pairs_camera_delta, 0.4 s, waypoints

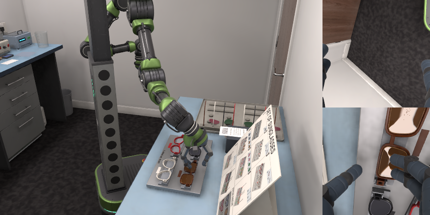R 137 214 1151, 9 89 45, -100 7 6, 39, tips 0 -29 146, 12 27 147, -12 28 147. L -76 -216 2092, 55 75 37, -83 52 19, 126, tips 0 75 145, 12 -74 147, -12 -74 147. Base. Camera 1652, -2 -90 -44

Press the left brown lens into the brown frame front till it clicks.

R: position x=+3 y=+13 z=+8 rotation rx=+0.0 ry=+0.2 rz=-0.4 grip=+1 thumb thumb_x=+0 thumb_y=+0 thumb_z=+0 index index_x=+0 index_y=+1 index_z=+0 middle middle_x=+0 middle_y=+1 middle_z=+0 | L: position x=+0 y=+0 z=+0 rotation rx=+0.1 ry=+0.0 rz=+0.0 | base forward=+0 left=+0 turn_left=+0.0
